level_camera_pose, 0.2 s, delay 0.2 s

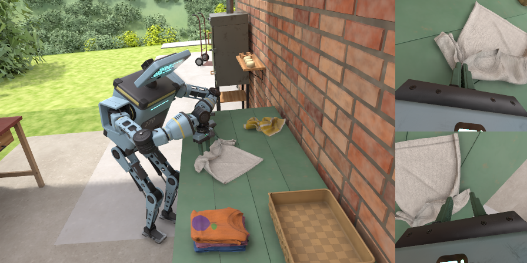R -32 795 1344, 0 100 -1, -71 -1 -71, 40. L 46 891 1662, 54 66 -52, -62 -10 -78, 4. Base. Camera 1717, -4 45 89, 100 9 0
R492699586500600499429499429040 L512723665554566448438490422004 B500500500

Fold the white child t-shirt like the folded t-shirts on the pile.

L512724666554566448438490422022
